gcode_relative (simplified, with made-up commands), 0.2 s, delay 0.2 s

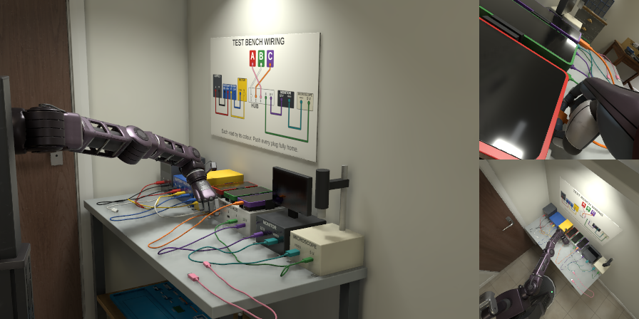R 367 -617 28, 2 -17 -98, -98 -20 2, 3, tips 13 28 89, 15 50 91, 6 38 52, -9 36 47, -19 36 43. Base. Camera -1244 -286 523, 95 -24 -19, -25 -97 0

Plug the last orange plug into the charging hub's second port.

G91 G1 X0.3 Y-1.4 Z-0.6 A0.2 B-0.3 C0.3 S0.0
